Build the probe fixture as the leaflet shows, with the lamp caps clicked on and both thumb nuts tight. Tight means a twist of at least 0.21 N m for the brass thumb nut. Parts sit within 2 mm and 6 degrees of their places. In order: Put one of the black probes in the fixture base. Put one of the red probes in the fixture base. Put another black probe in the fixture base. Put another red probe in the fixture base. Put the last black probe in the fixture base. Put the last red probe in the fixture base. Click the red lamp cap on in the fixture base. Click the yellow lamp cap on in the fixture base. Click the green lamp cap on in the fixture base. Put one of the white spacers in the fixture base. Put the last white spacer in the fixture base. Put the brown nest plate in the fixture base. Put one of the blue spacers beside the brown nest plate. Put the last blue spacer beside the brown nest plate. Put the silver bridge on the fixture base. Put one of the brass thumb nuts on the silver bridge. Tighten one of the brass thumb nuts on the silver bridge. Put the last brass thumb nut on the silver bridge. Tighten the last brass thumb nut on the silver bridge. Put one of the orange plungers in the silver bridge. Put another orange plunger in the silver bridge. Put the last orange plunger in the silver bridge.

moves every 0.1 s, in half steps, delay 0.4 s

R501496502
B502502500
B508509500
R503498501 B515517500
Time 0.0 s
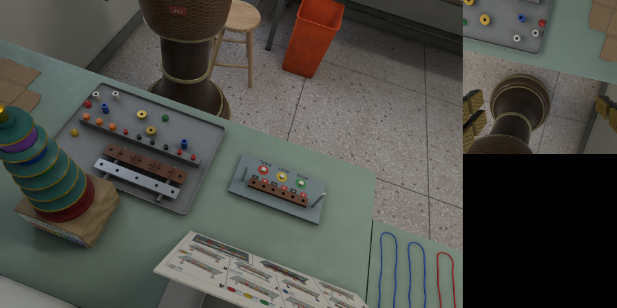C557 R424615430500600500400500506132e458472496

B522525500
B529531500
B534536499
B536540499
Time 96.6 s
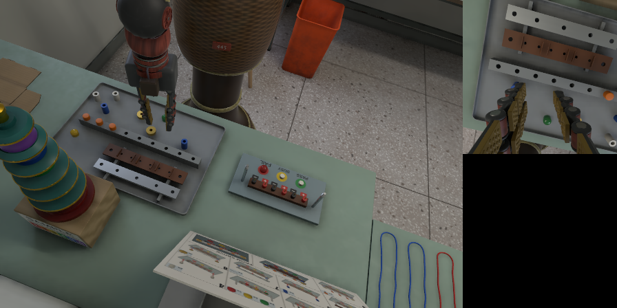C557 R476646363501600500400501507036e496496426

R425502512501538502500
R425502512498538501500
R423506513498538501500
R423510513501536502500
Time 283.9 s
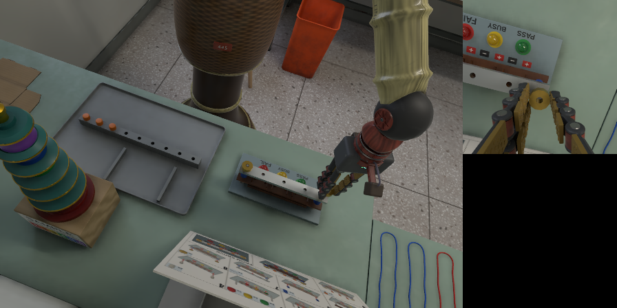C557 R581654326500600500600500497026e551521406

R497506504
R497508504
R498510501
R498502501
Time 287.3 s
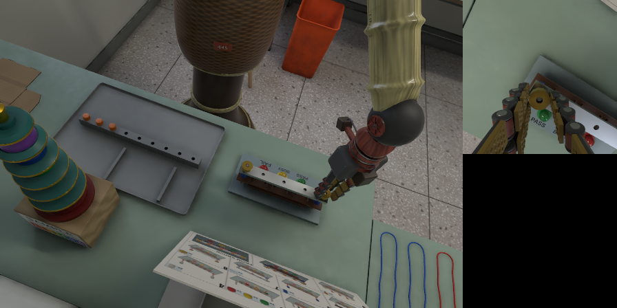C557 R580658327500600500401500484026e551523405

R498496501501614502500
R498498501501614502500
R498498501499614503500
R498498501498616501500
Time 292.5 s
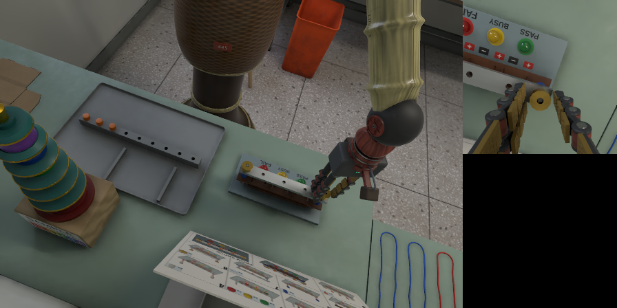C557 R580658327500600500600500503036e551523405

hold
R497496504500502500478
hold
R497496504500502500500
R499496503500504500500
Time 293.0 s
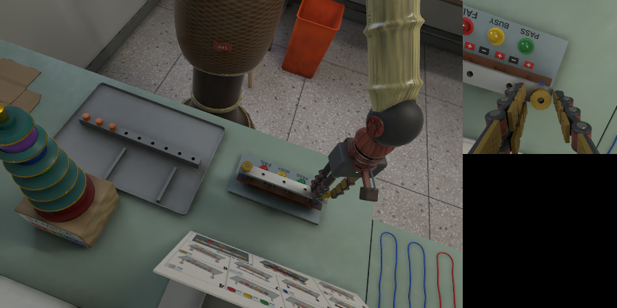C557 R580658326500600500600500503036e551523405

hold
R499496503500510500500
R495494503498550501500
R495494503498592501500
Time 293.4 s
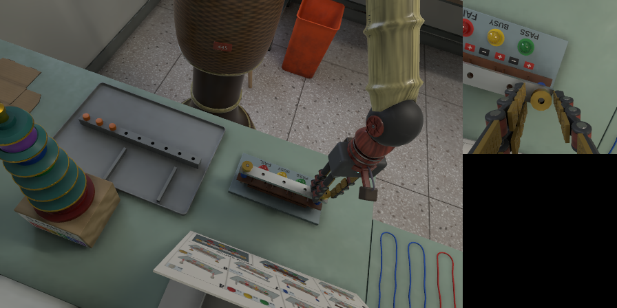C557 R580658327500600501600500501035e551523405

R495494503500612500500
R495496503500616500500
R495496503501616502500
R495496503501616502500
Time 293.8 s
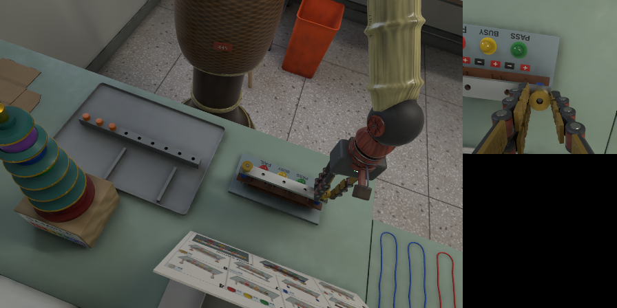C557 R581658327500600500597500475026e552523405

R495496503501616502500
R495496503501616502500
R496496505501616502500
R496496505501616502500
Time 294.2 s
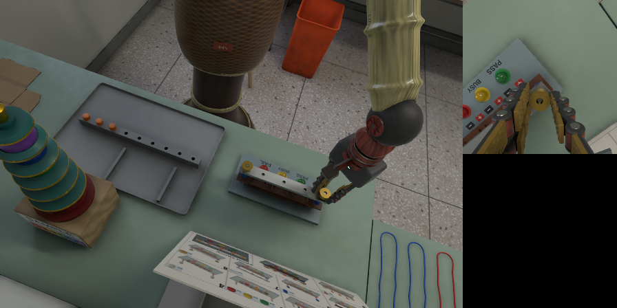C557 R581658326500600500534500406026e551523405

R496496505501616502500
R496496505501616502500
R496496505501616502500
R496496505501618502500
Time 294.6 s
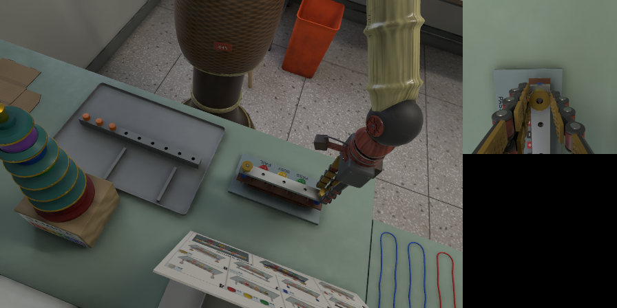C557 R581658326500600500460500408026e551523405

R496496505500618500500
R496496505501616502500
R496496505501616502500
R497496504499616503500
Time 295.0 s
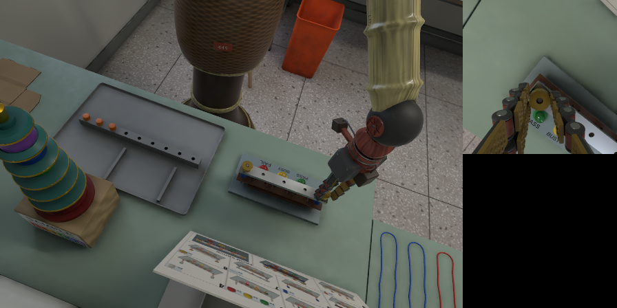C557 R581658326500600500404500472026e551523405

R497496504499616503500
R496496502500616500500
R495496503500616500500
R495496503501616502500
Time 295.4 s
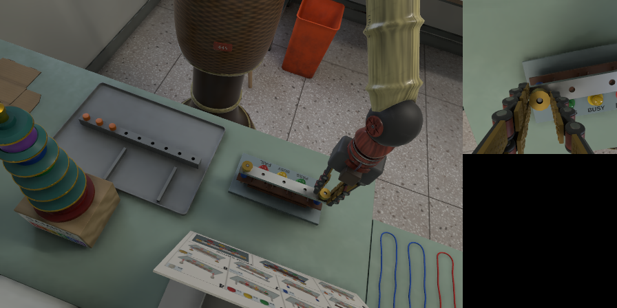C557 R581658326500600500423500564026e551523405

R496496502501616502500
R496496502501616502500
R496496502500614500500
R495496503500606500500
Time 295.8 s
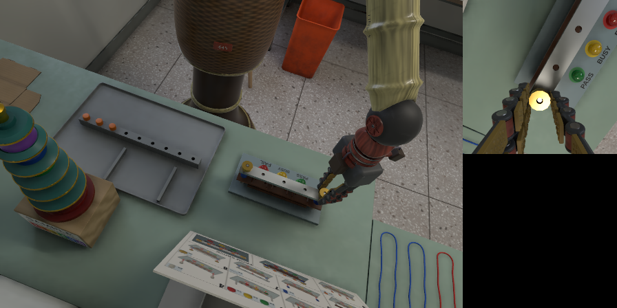C557 R581658327500600500489500599026e551523405

R495496503501568502500
hold
hold
hold
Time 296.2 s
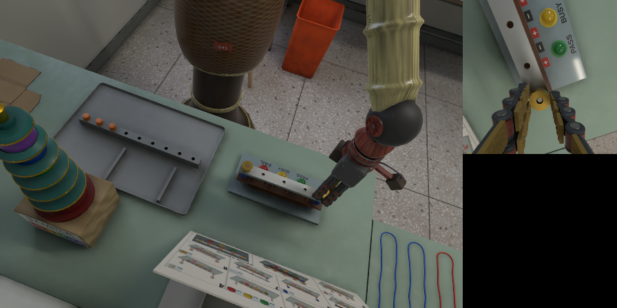C557 R581658327501600500568499573026e551523405

R497496504500500500500
hold
hold
hold
R499496503500500500500
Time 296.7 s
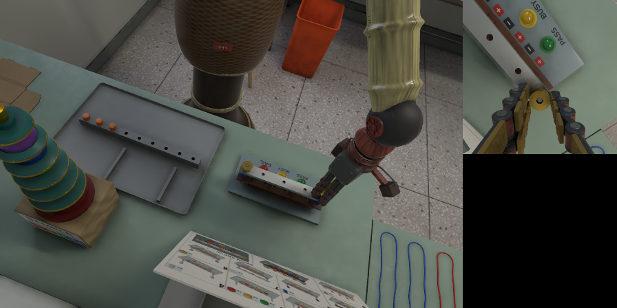C557 R581658326500600500582499558026e551523405

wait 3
R497496504500498500510
R495496503500496500500
R495496503500496500500
R495496503500488500500
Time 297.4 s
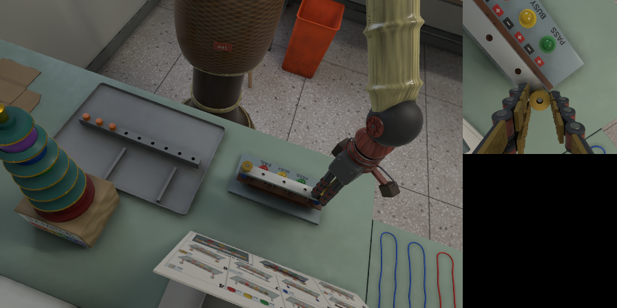C557 R581658326500600500582499557026e551524405

R497496504500450500500
R497494504500408500500
R499494503500388500500
R498496501499384498500
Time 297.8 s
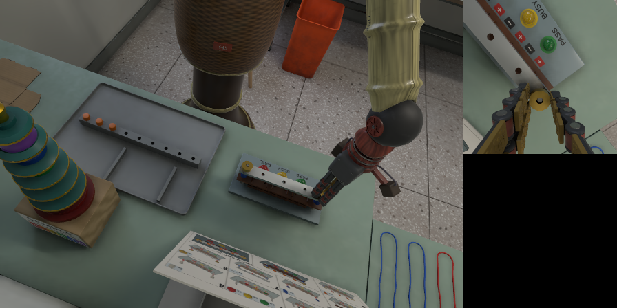C557 R581658327500600500580499560027e551523405

R498496501499384498500
R499496503500384500500
R499496503500384500500
R499496503500386500500
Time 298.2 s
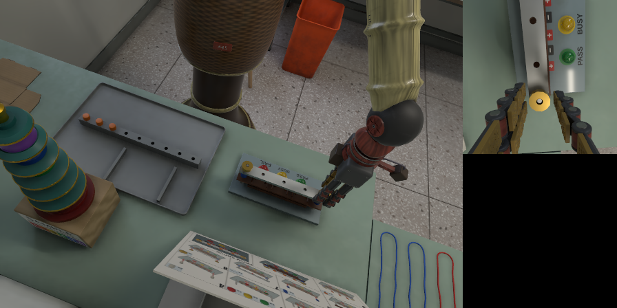C557 R580658327500600500514500599036e551523405

R496496502501386497500
R496496502501384497500
R496496502500384500500
R499496503500384500500
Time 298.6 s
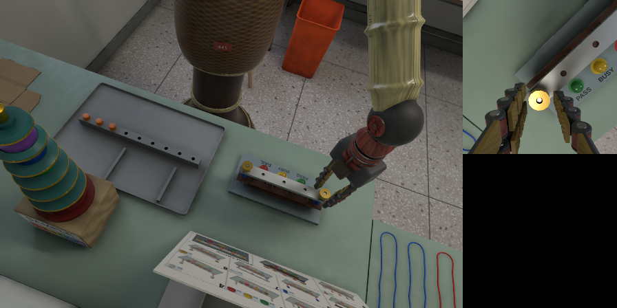C557 R581658327500600500442500581036e552523405

R499496503500386500500
R499496503499386498500
R497496504499384498500
R496496502500384500500
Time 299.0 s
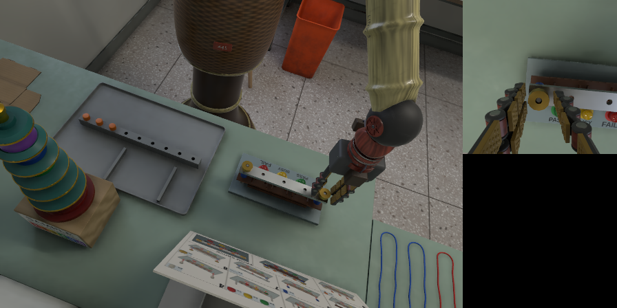C557 R580658327500600500400500507036e551523405

R498496501500384500500
R499496503500386500500
R499496503500386500500
R499496503499384498500
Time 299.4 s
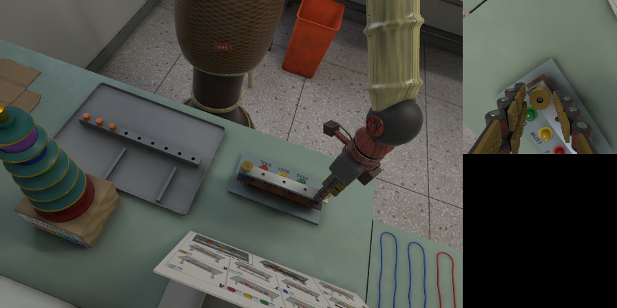C557 R580658327500600500430500429036e551523405

R497496504501384497500
R496496502500384500500
R498496501500384500500
R499496503500386500500
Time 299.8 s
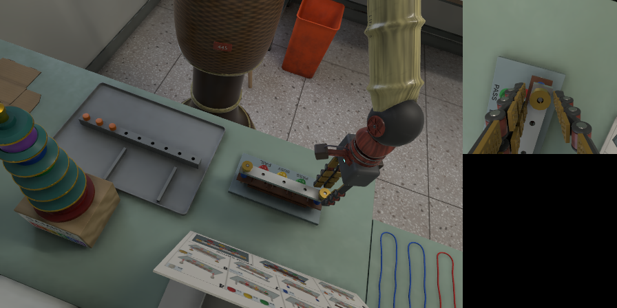C557 R581658327500600500509500400036e552523405

R497496504499386498500
R497494504501392497500
R497494504500432500500
R498496501500476500500
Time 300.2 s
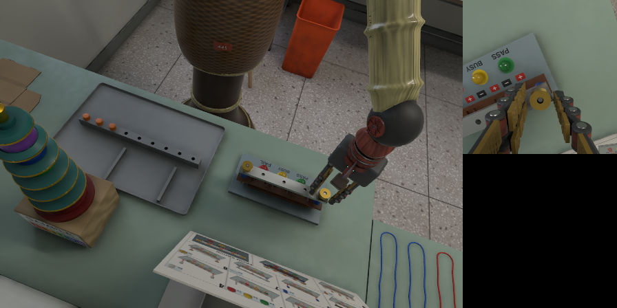C557 R580658326500600500582501443036e552524405

hold
hold
R497496504500502500478
R497496504500504500500
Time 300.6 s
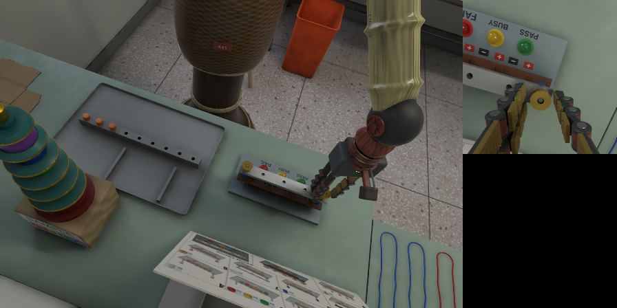C557 R580658327500600500600500503036e552523405

hold
hold
R499496503499502498500
R496496502500512500500
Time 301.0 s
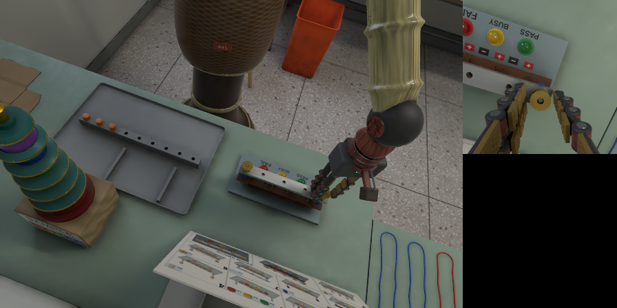C557 R580658327500600501600500502036e552524405

R496496502500550500500
R496496502498592501500
R496496502498612501500
R496496502501616502500
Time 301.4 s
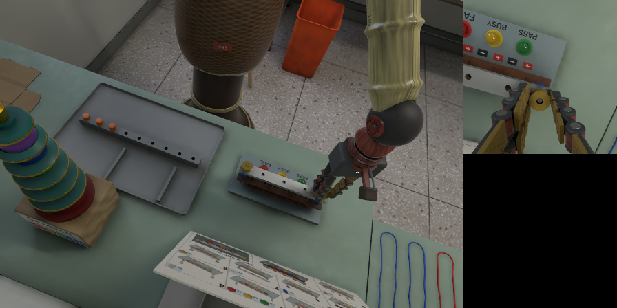C557 R581658327500600501600500497026e552524405

R496496502501616502500
R496496502501616502500
R496496502501616502500
R496496505501616502500
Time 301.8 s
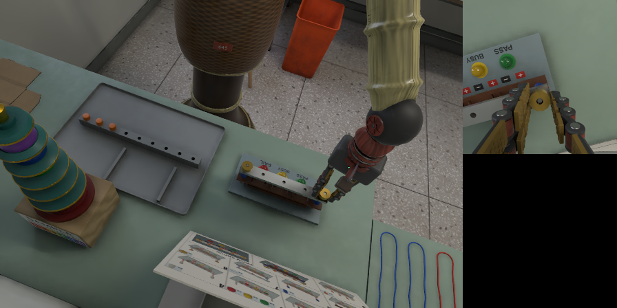C557 R581658327500600500578500437026e552523405

R496496505501616502500
R496496505501616502500
R496496505501616502500
R496496505500616500500
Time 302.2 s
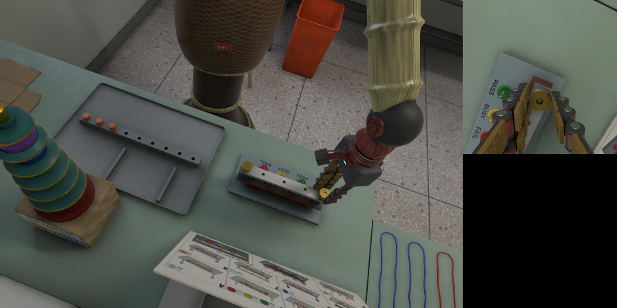C557 R581658326500600500501500400026e552524405

R496496505500616500500
R496496505501616502500
R497496504501614502500
R498496505501614502500
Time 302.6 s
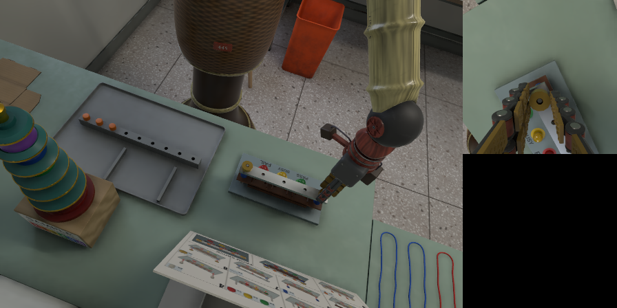C557 R581658326500600500424500435026e552523405

R498496505501616502500
R498496505500616500500
R497496504500616500500
R497496504501616502500
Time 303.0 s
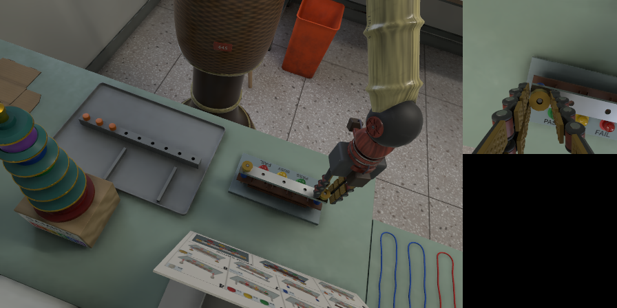C557 R581658326500600500403500526026e551523405

R497496504501614502500
R497496504501614502500
R499496503500616500500
R499496503500616500500
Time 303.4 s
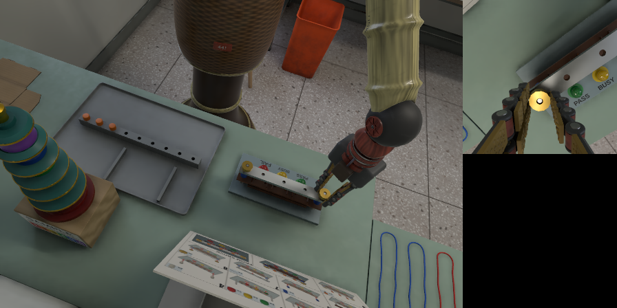C557 R580658326500600500449500586026e551523405

R499496503501616502500
R499496503501608502500
R497496504498566501500
R497496504498524501500
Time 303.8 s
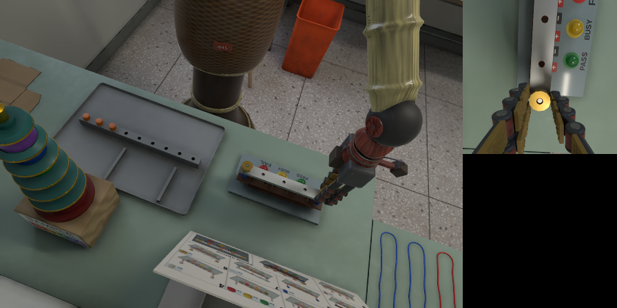C557 R580658327500600500532500595026e551523405

R497496504500504500500
hold
hold
R496496502500498500510
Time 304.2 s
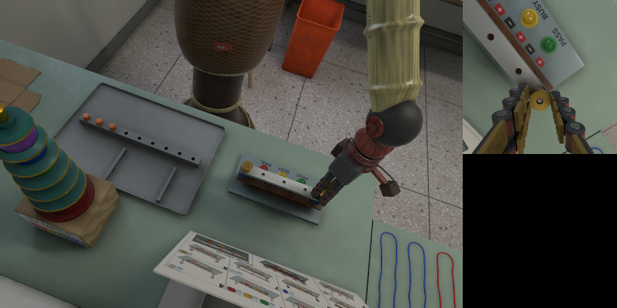C557 R581658327500600500581500558026e552523405

hold
R496496502500498500500
R497496504500488500500
R499496503500450500500
R498496501500408500500
R498496501499388498500
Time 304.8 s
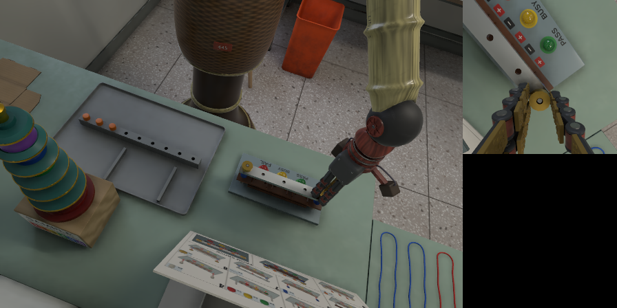C557 R581658327500600500581500558026e552523405

R499496503499384498500
R499494503500384500500
R499494503500384500500
R496496502502384499500
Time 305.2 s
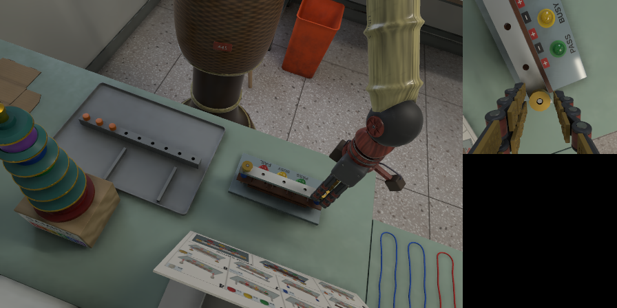C557 R580658327500600500555500584036e552524405

R496498502502384499500
R498496501499386498500
R499496503499386498500
R497496504500384500500
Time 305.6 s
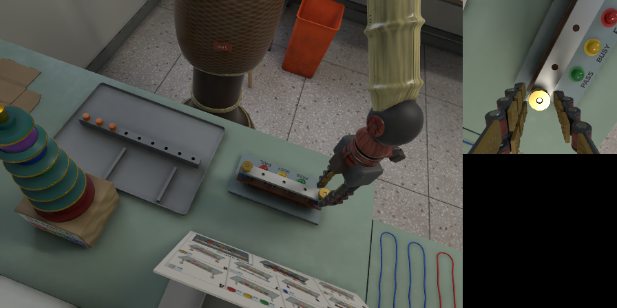C557 R581658327500600500460500592036e552524405

R497496504500384500500
R499496503500384500500
R499496503500384500500
R498496501500384500500
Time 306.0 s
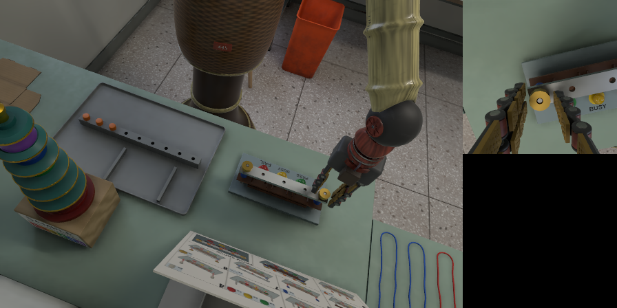C557 R581658326500600500408500539036e552523405

R496496502501386497500
R497496504501386497500
R497496504500384500500
R499496503500384500500
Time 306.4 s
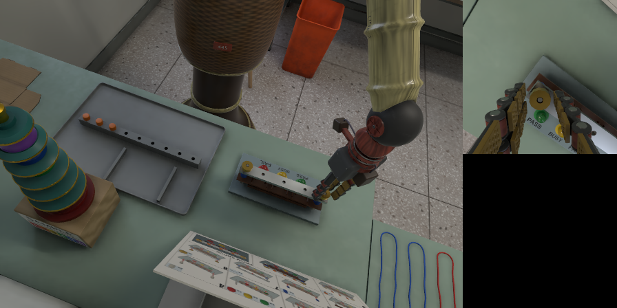C557 R581659327500600500411500454036e552524405

R499496503499384498500
R498496501499384498500
R496496502500384500500
R497496504500386500500
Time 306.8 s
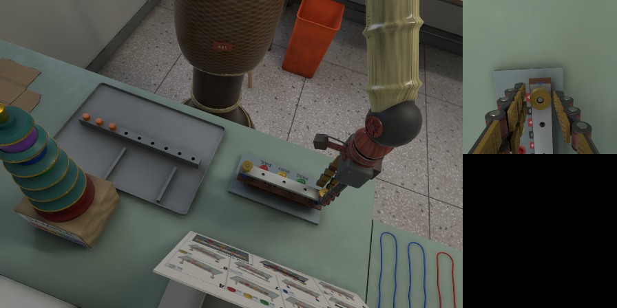C557 R580659327500600500477500403036e552524405

R499496503499386498500
R499494503499384498500
R496494502500392500500
R496496502500432500500
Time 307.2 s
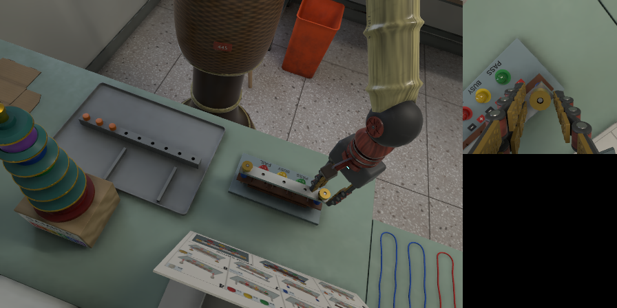C557 R580659327500600500569501427036e552524405

hold
R499496503
hold
hold
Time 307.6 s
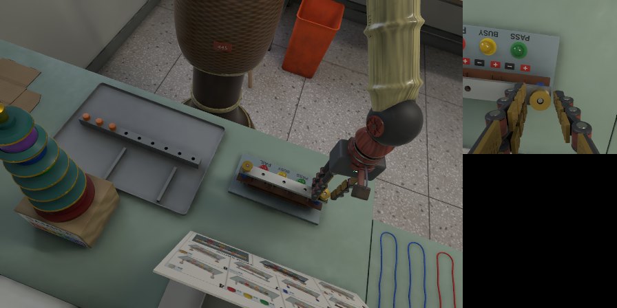C557 R580658327500600500600500493036e552523405

hold
R497496504500500500478
R497496504500502500500
hold
R498496501500504500500
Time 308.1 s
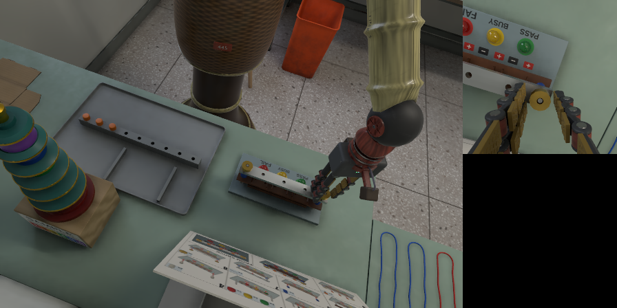C557 R581658327500600500600500503036e552524405

hold
R499496503499510498500
R497496504500550500500
R497496504500592500500
R497496504500612500500
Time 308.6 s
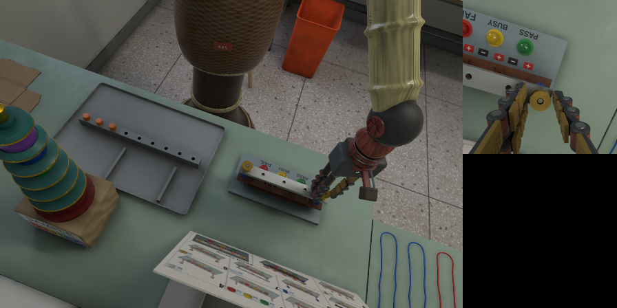C557 R581658327499600500600501501031e552524405

R497496504500616500500
R496496505501614502500
R496496505501614502500
R496496505501616502500
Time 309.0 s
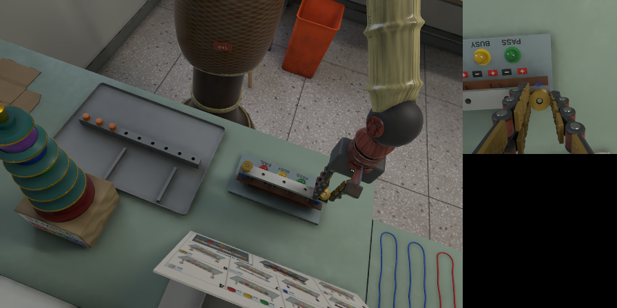C557 R581658326500600500584500446026e552523405

R496496505501616502500
R496496505501616502500
R496496505501614502500
R496496505500614500500
